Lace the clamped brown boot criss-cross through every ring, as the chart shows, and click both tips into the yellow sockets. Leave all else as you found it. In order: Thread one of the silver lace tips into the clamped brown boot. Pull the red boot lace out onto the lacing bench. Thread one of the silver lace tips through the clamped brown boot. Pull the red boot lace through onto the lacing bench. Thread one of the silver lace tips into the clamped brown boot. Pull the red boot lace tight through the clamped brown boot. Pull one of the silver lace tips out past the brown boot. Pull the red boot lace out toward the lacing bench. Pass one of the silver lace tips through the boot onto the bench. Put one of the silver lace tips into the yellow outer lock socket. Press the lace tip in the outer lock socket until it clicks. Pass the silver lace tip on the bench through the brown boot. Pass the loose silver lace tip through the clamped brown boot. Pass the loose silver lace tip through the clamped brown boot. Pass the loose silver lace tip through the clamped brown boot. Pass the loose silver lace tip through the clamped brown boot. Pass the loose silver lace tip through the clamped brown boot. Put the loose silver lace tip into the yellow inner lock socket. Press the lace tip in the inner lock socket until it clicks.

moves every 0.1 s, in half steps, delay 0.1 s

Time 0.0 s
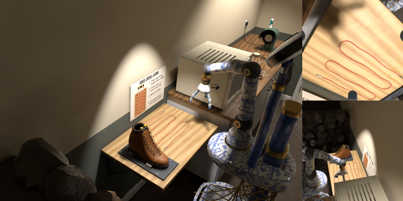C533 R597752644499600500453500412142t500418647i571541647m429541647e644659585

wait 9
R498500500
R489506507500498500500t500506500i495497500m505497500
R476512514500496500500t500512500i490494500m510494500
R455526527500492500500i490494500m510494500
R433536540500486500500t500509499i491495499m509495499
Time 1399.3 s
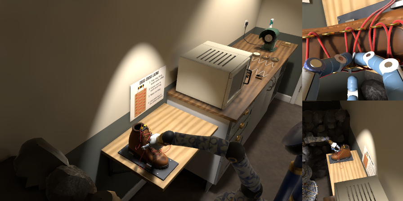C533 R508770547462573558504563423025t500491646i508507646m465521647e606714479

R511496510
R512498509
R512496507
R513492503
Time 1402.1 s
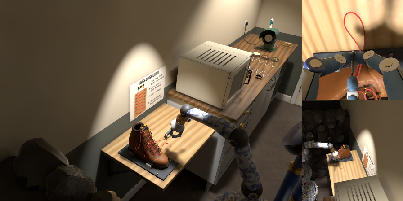C533 R543773573476594523512526404026t500490646i510505647m464520647e614710500

R549550544489506486500
R544552539489506488500
R538554538489506488500
R535554535489504488500
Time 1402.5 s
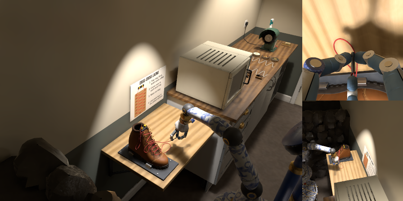C533 R554783582485598515510516402026t500490646i510505647m464520647e609714506

R532554534489502490500
R532552532491502490500
R524542525494504491500
R517530519495502495500
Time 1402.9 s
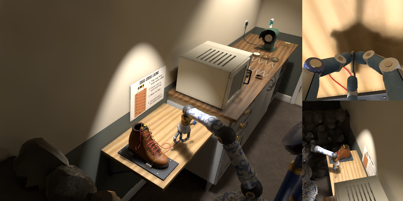C533 R561795589493599507508508401026t500490646i510505647m464520647e604719514

R509514510
hold
hold
hold
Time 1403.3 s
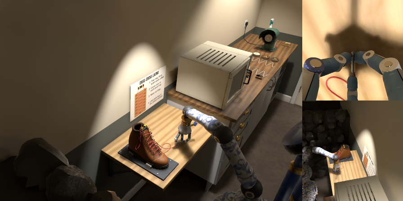C533 R563799591495600505508505400026t500490646i510505647m464520647e603721518

R505504503498500500500
R508510508496498501500
R511514512492498502500
R513514511492498502500
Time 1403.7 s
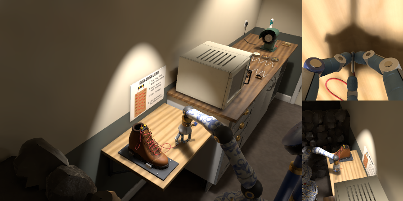C533 R564800592495600504508504400026t500490646i510505647m464520647e603722519

R515512511494498499500
R513510511494498499500
R511508510494500501500
R510508508496500501500e494510510
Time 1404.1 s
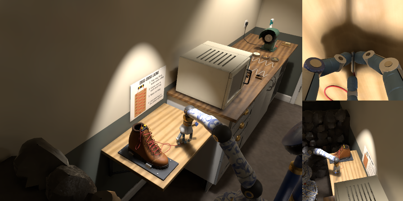C533 R566802594495600498509499400026t500490646i510505647m464520647e603724523

R507504504
hold
hold
hold
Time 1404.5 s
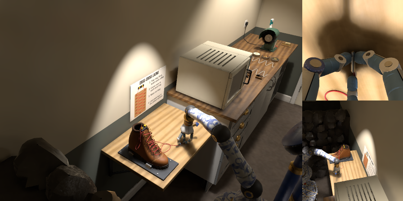C533 R568804595495600497510497401026t500490646i510505647m464520647e602725524

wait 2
R502500500
R502502501
R502502501
R502504501
R502504501
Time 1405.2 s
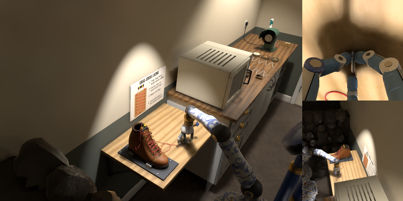C533 R568804595495600497509497400026t500490646i510505647m464520647e602725524

R503502503
R502500501
R502500500
hold
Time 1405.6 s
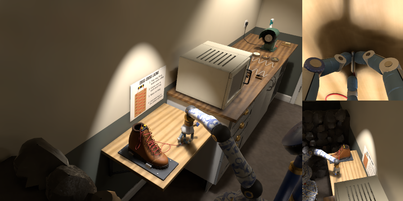C533 R569804596495600497509497400026t500490646i510505647m464520647e602725525

hold
Rt500494500i504502500
Rt500495499
Rt500495499
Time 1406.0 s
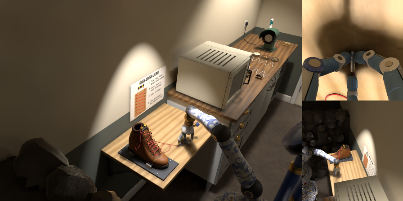C533 R569804596495600497509497400028t500488646i511506646m464520647e602725524

Rt500494500i504503500
Ri504503500
Rt500497501
Ri502501500
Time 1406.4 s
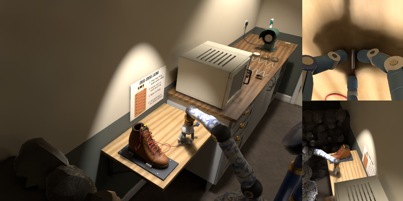C533 R569804596495600497509497400036t500481646i515509646m464520647e602725524

Rt500500501
hold
hold
hold
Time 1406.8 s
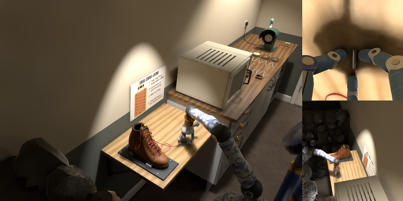C533 R569804596495600497509497400037t500481647i516509646m464520647e602725524

R500490500
R500478500
R500466500
R500458500
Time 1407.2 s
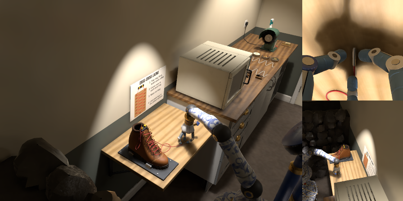C533 R569802596495600497510497400037t500481647i516509646m464520647e603725524

R500462500
R500472500
R500486500
hold
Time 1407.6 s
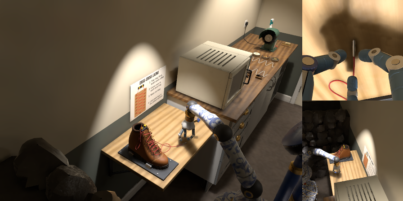C533 R569795596495600497510497400037t500481647i516509646m464520647e604723524

hold
hold
hold
R500498500500508498500
R500496498501516496500
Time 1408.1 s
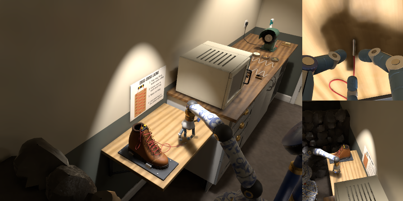C533 R569795596495600497509497400037t500481647i516509646m464520647e604723524

R497496497503530493500
R495494495506544490500
R492492494509560488500
R492490492513572485500e467510471
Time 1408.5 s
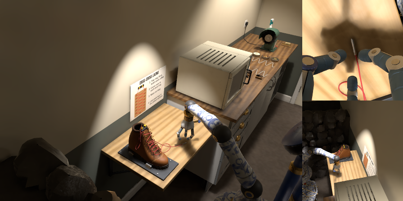C533 R568793595500600500484500401037t500481647i516509646m464520647e602724522

R492490492515580486500e462514468
R492490492518578488500
R494490491518568490500
R494492493515554492500
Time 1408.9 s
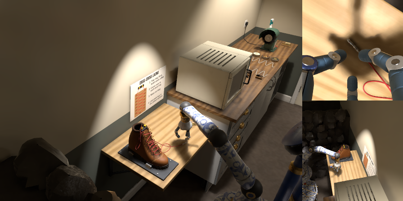C533 R567791594511599508435513425037t500481647i516509646m464520647e595726516

R495496497511538495500
R498498499507524496500
hold
hold
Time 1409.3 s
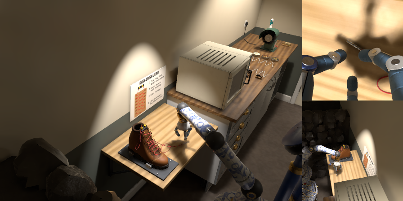C533 R566791593517598511419520444037t500481647i516509646m464520647e592728513

hold
Rt500485494i518511496m503499493
Rt500481499i517510500m498502499
Rt500474501i522513501m492505501
Rt500474503i521512502m486508503
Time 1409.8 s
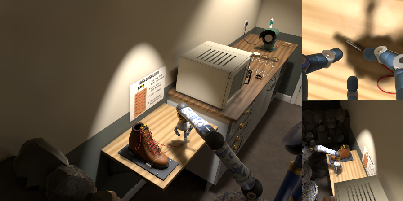C533 R566791593517598511419520444051t500470644i527516645m466520643e592728513

Rt500478501i521512501m485509501
Rt500480500i520511500m484509500
Rt500481500i518510500m484509500
Rt500480500i514508500m483510500
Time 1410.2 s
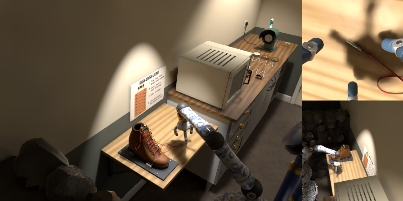C533 R566791593517598511419520444101t500442647i550529647m449529647e592728513

Rt500485500i515509499m488507500
hold
Rt500496501m495503500
Rt500497500
